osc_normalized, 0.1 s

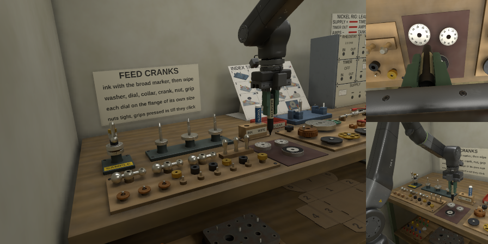R 573 -62 984, 3 0 -100, 3 -100 0, 17. Camera 19 415 1129, 92 -32 -22, -35 -93 -8

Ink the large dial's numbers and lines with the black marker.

[0.135, -0.002, 0.032, 0.000, 0.000, 0.000, 0.84]
